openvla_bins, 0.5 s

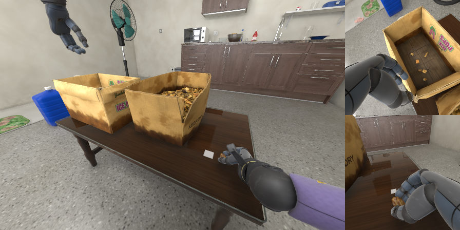R 192 153 416, -39 34 86, 84 -26 48, 18, tips 17 19 106, 26 53 107, 7 53 107. L -341 -257 433, 52 76 39, 81 -30 -50, 25, tips 16 -20 106, 26 -61 106, 7 -61 106. Camera 357, 0 -88 -48

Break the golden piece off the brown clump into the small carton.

128 127 128 128 128 128 178 128 117 127 128 145 127 128 145 127 128 128 128 128 128 128 77 128 128 128 128 128 128 128 128 128
